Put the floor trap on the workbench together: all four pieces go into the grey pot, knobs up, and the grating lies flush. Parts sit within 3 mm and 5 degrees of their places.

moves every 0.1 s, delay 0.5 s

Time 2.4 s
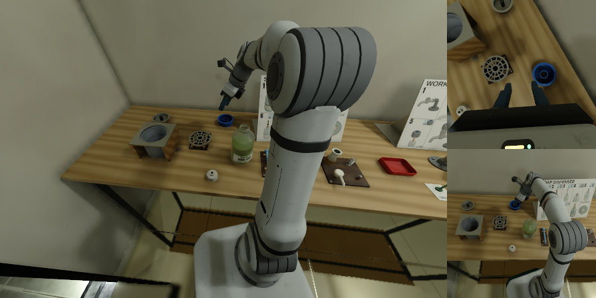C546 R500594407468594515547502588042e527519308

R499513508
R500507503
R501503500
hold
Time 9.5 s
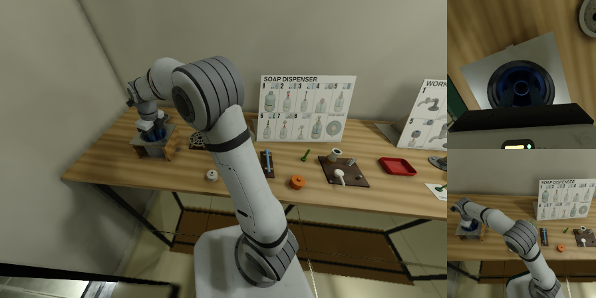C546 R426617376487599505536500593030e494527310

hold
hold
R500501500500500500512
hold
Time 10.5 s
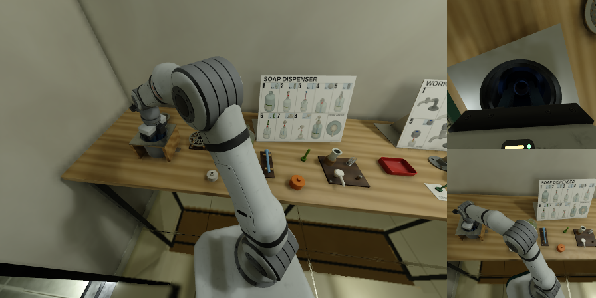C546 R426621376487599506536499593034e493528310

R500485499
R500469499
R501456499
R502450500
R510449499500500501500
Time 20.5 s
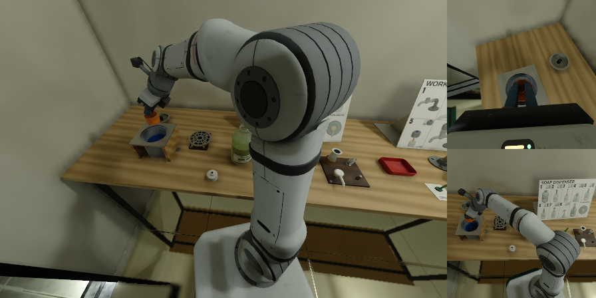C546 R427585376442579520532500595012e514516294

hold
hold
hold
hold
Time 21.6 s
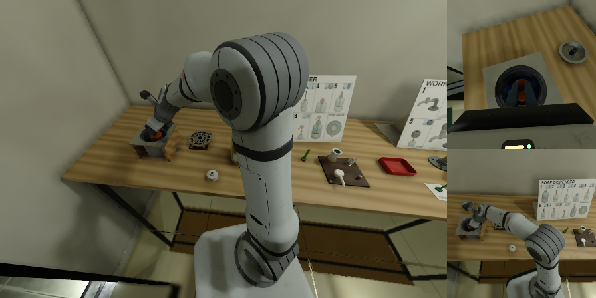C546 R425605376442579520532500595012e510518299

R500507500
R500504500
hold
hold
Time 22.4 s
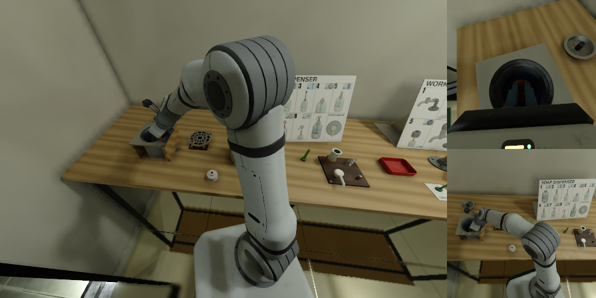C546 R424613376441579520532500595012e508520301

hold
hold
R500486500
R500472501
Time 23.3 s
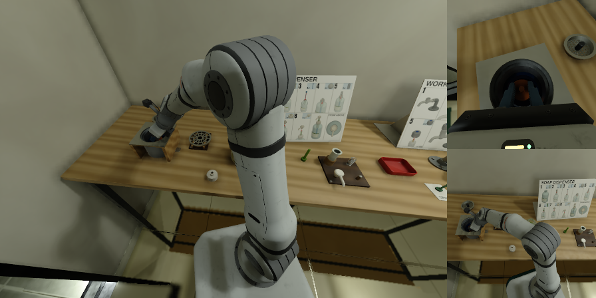C546 R424609376441579520532500595026e509519299

R491503553503502507500
R491505553504502507500
R491508552503502508500
R491513551503502508500
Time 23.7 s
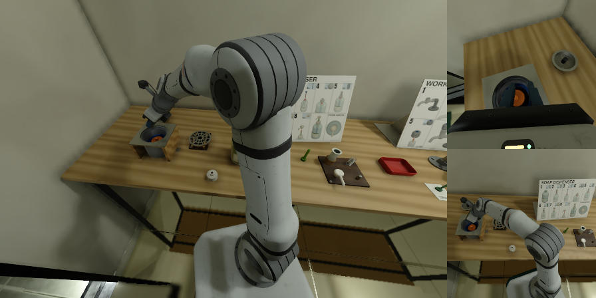C546 R422597387438575522533500594035e508521305

R492518548503502507500
R493525540503502506500
R495530530502502504500
R497528517502501502500
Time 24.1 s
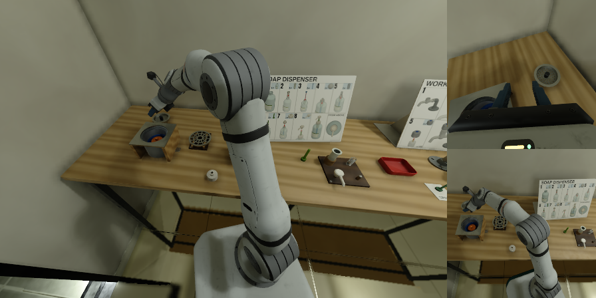C546 R418598409431568526536500593045e502529320

R499520506
R500512500
R500506499
R500503500
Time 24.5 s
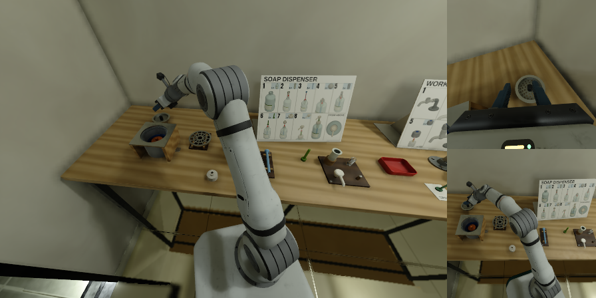C546 R415607428426560530538501592045e498541334

hold
hold
R494505503500500500485
R488510506
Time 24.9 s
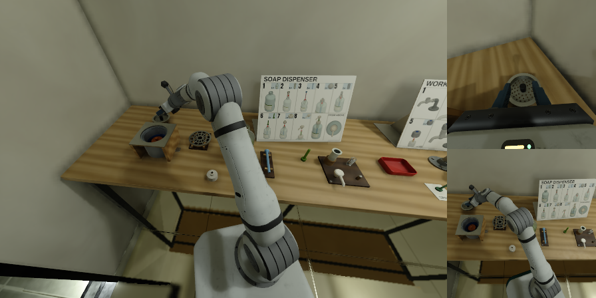C546 R414614431426559531539500592045e497543337

R487515507
R491515505
R495514502
R498512500
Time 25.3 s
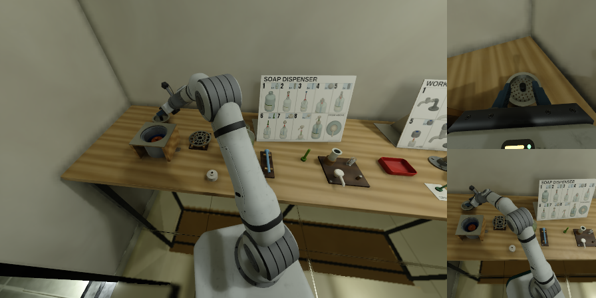C546 R414615431426559531539500592045e496544337

R500506500
hold
hold
R500500499500500500479
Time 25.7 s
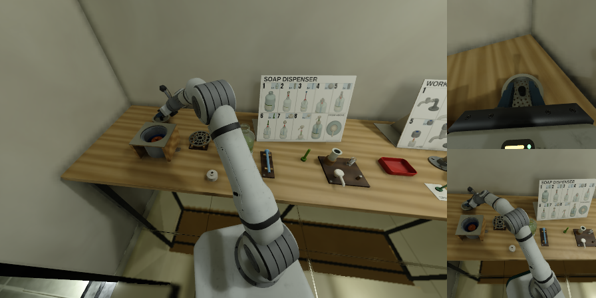C546 R410621434426559531539500592030e493549341

hold
hold
R500499500
hold
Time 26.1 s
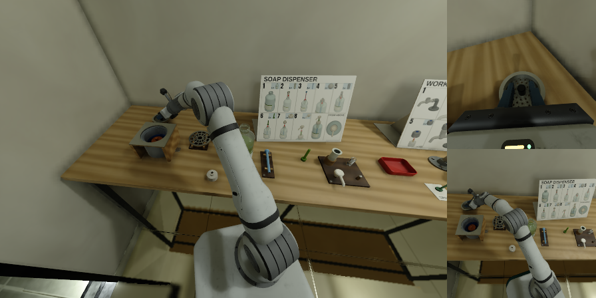C546 R409624434426559531539500592030e493550341

hold
hold
hold
R500484499
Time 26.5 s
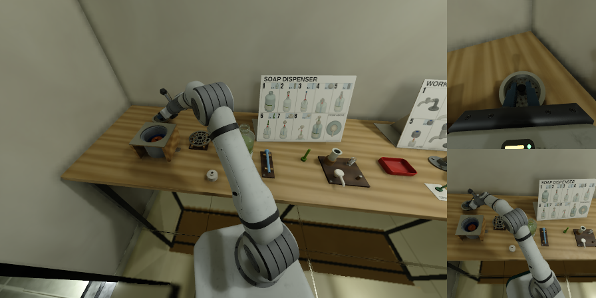C546 R409624434426559531539500592017e493550341

R501468497
R503454490500499500500
R506450483500498500500
R509453472499497500500
R512460461499496499500
R514471454499495499500
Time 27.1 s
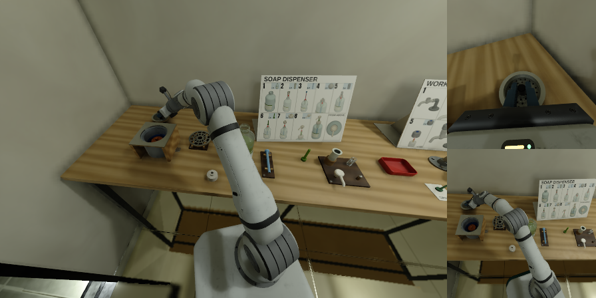C546 R409617433426559531539500592016e494547339

R515479450500494498500
R516487447500493498500
R517491445499493498500
R518495445499494499500
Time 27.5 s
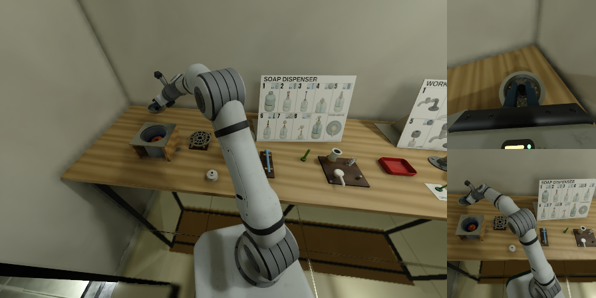C546 R413598422425559528535500594016e500535327

R517498446499494498500
R516505448499494498500
R514512454499494498500
R509518472
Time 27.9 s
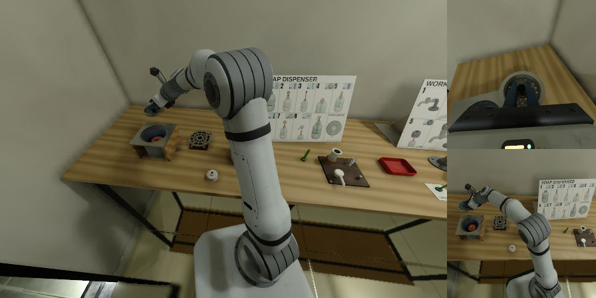C546 R420591399424561521527499596016e508523311

R503519489
R500513499
hold
R501500500
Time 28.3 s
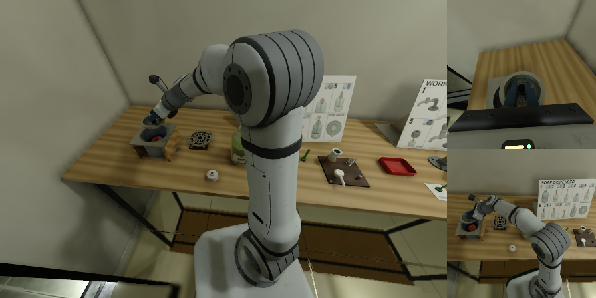C546 R427593378423563515519500598016e515517297

hold
hold
hold
hold
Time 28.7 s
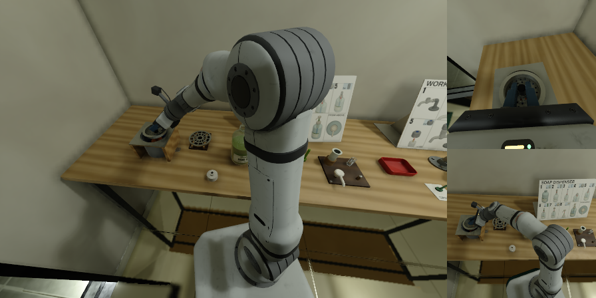C546 R428598375424563513517500598016e515517297

hold
R495504500
R491509501
R491512501
R496512500
R499509500
R500508500
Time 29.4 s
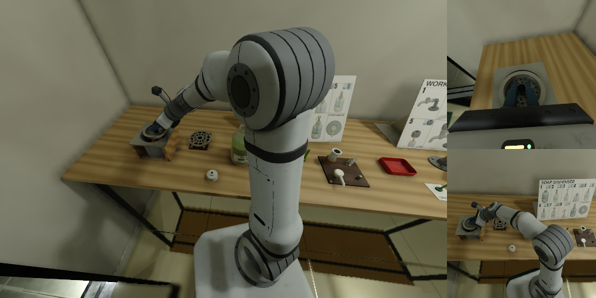C546 R427598375424563514518500598016e515517298

R500506500
R499505500
R499505500501499503500
R500505500501499505500
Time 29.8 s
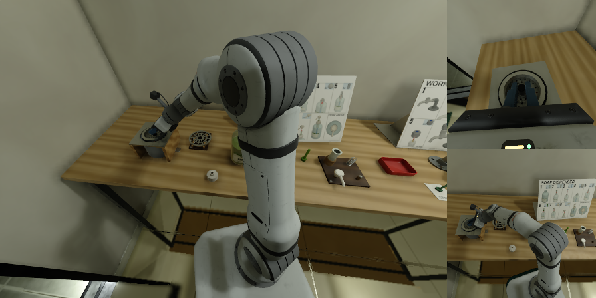C546 R425603375424563513517500598016e512518300

R501502500501500504500
hold
hold
hold
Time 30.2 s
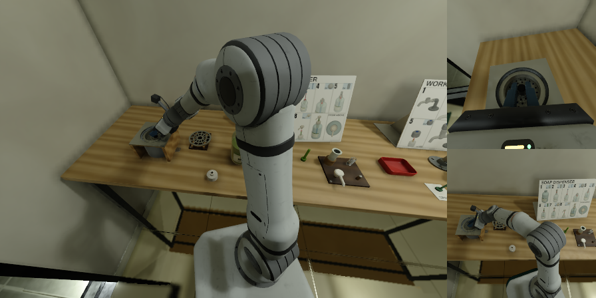C546 R424606375422562513517500599016e512519302

R500501500499500500514
hold
hold
hold
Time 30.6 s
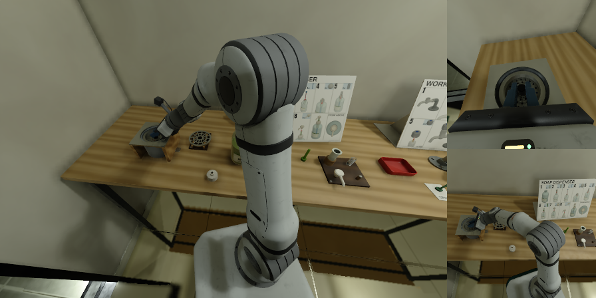C546 R424606375420559514517499599016e512519302

hold
hold
R501486500
R504473501500501499540
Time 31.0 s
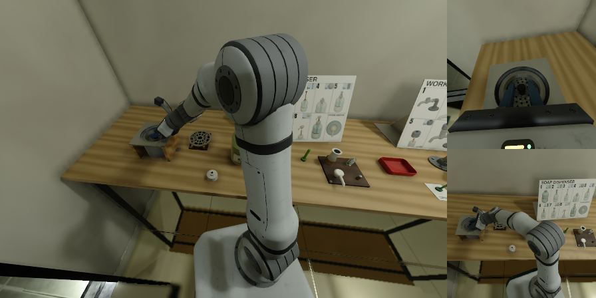C546 R424607375420559513517500599030e511519303

R521473505500503496540
R538484511499504493540
R548495515498505492540
R550503515498506491532
R550509515497506490500
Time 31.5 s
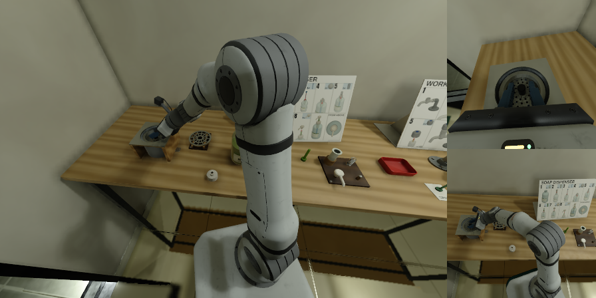C546 R425603375420559514517500599030e513518300

R550513515497506490500
R548519514497506490500
R544524513498505491500
R535532511498504493500
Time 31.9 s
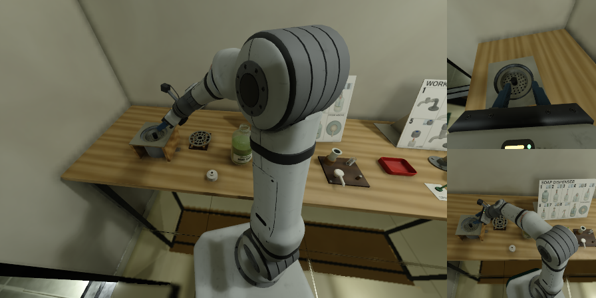C546 R441597380428567517523500597054e520516295

R525536508498503495500
R513531503499502497500
R505521501
R501511500
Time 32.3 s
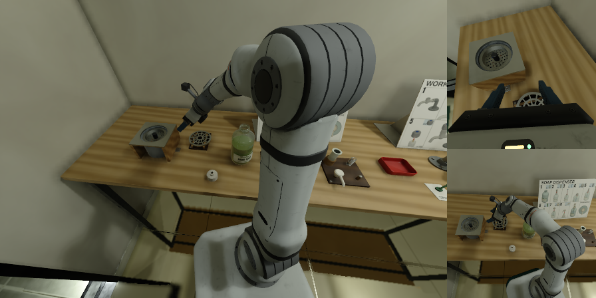C546 R462604386439577520532500595072e523516296

hold
hold
hold
hold
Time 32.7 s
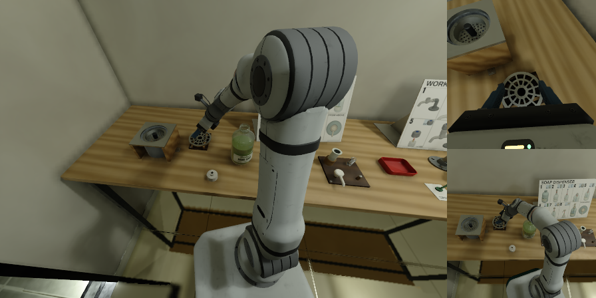C546 R471617388445581521535500594072e522518302

hold
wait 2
R500504497
R500507496500501500500
R500507497
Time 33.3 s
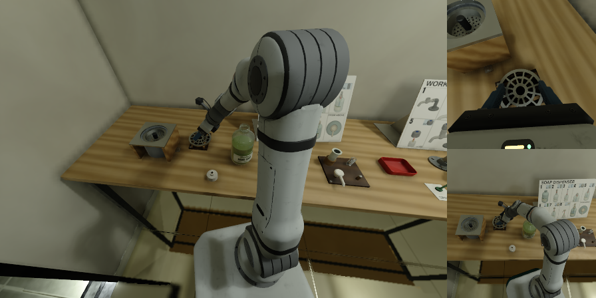C546 R471619389445581521535500594072e522518303

R500506499
R500506500
R500506500
R501504500
hold
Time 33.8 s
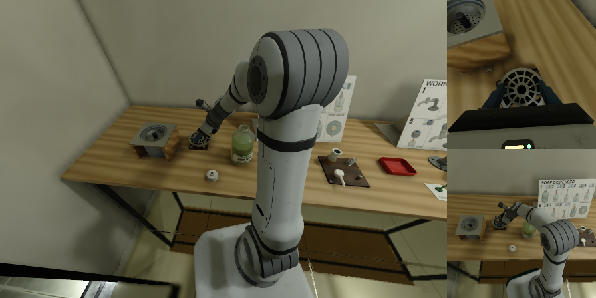C546 R471621388445581521536500593072e522518303

R500500500
hold
R500500500500500500490
hold
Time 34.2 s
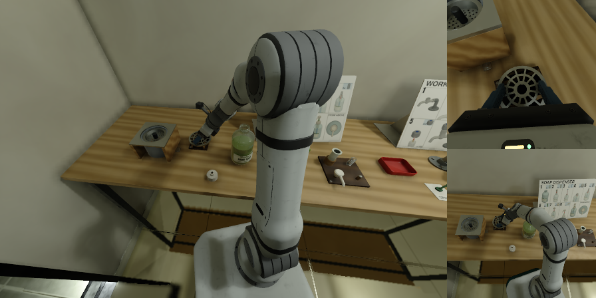C546 R471623388445581521536500593072e522518305

hold
hold
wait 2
R499485500500500500490
R498469499
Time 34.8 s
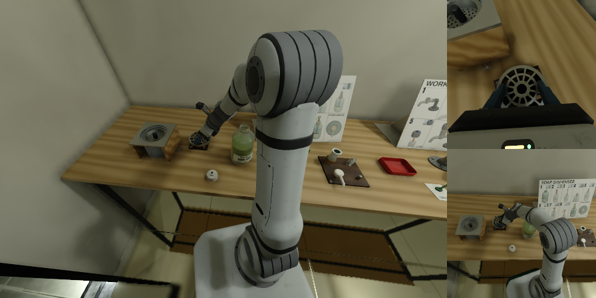C546 R471623388445581521536500593068e522518305

R493455497
R487450495
R476452492499499499500
R465459489
R455472487
R451482484500500500500
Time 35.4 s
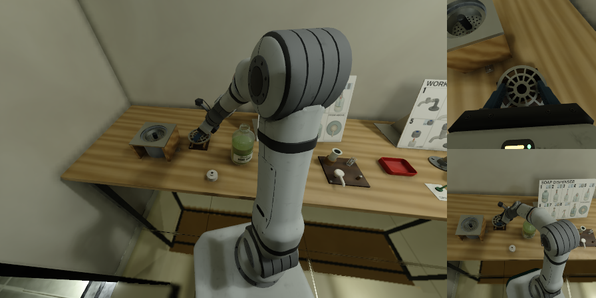C546 R470615387445581521536500593068e523516298

R448491483499500499500
R447498484
R451507485
R460514487500499499500
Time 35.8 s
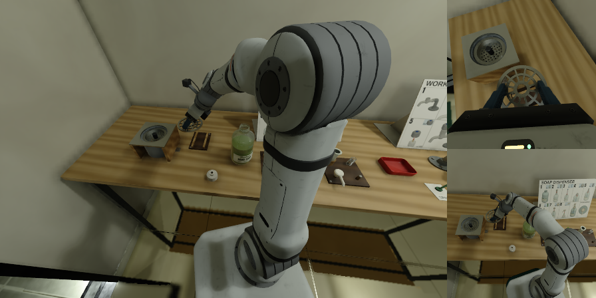C546 R458596384446582521536500593068e522515291

R476518492
R491518497
R500511499
hold
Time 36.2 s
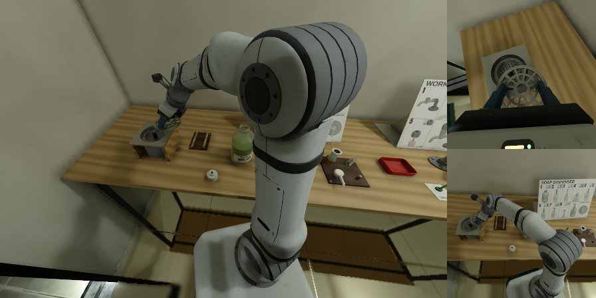C546 R436593377448583520536500593068e516516293

hold
hold
hold
hold
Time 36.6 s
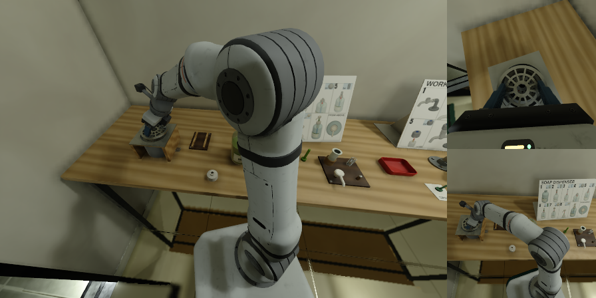C546 R427600374449584520535500594068e512517296

hold
R496503503
R492506505
R492507504
R496505501
R499504500
R499504500500500501500
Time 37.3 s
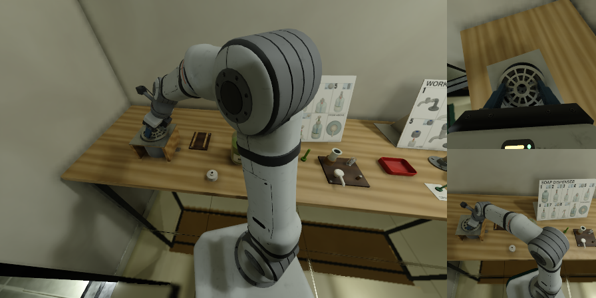C546 R427601374449583520535500594068e511518296

R499504500500500503500
R500504500501500504500
hold
R501501500
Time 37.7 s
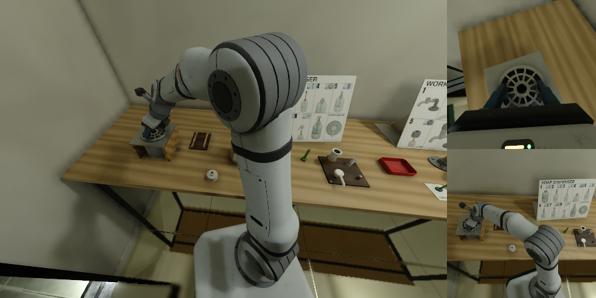C546 R425604376449583520535499594068e509519298

hold
hold
R500501500500501500510
R500501500500501500504
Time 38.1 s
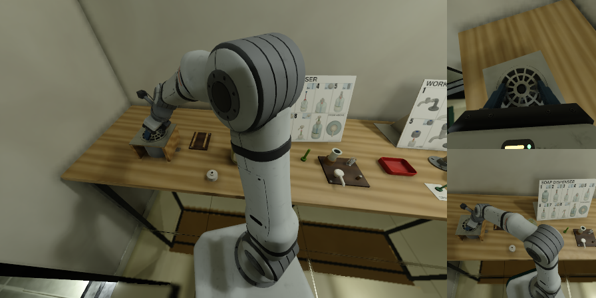C546 R424605376445581521535500594068e509519298

hold
hold
R500500500
hold
hold
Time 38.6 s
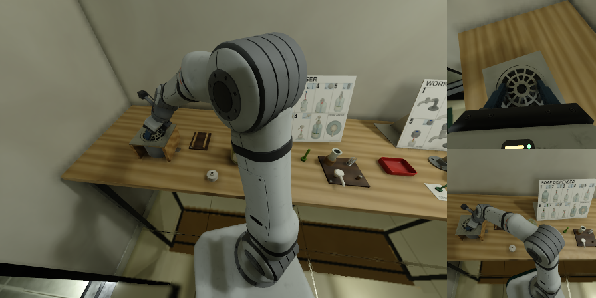C546 R425606376445581521536499593073e509518298

hold
R501487500
R504474498500500501538
R513465494
R522462492
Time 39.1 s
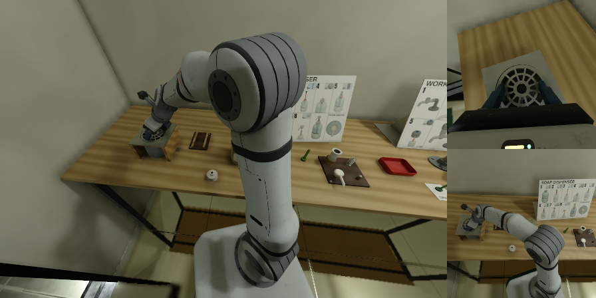C546 R425606376445581521536500593072e509518298

R529463490
R531467488
R525475490
R516484494500499499500
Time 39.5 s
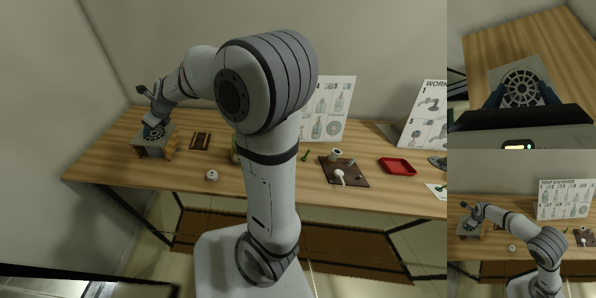C546 R427597375445581521536500593074e513517294

R508493498
hold
hold
R499500500
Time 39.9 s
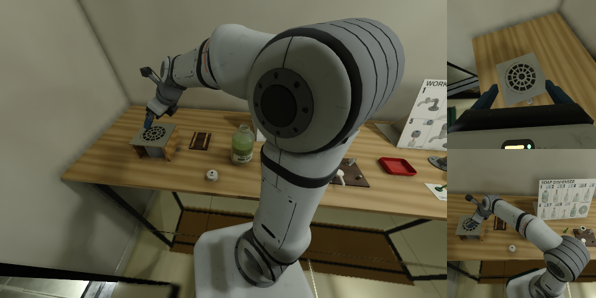C546 R439582370445580521536500593110e523514284

hold
hold
hold
hold
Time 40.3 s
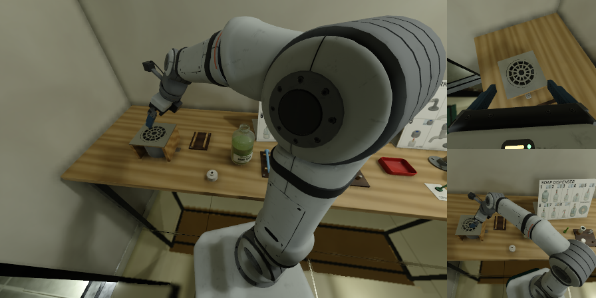C546 R441581370445581521535500594110e524514282

hold
hold
hold
hold
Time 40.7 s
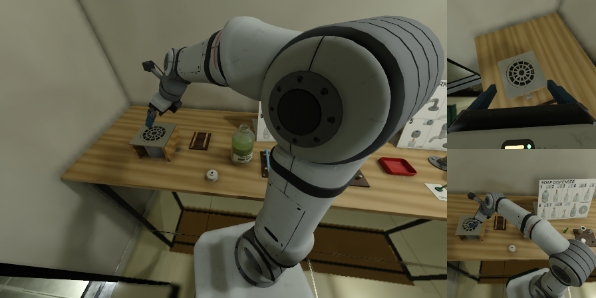C546 R441581370445581521535500594110e524514282

hold
hold
hold
hold
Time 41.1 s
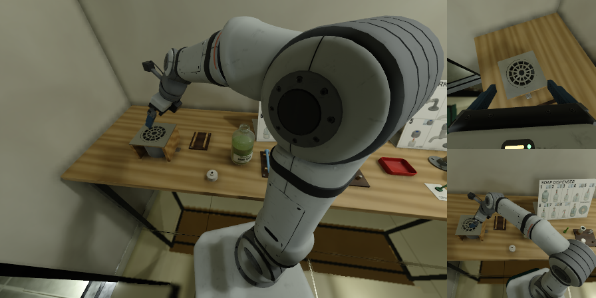C546 R441581370445581521535500594110e524514282

done
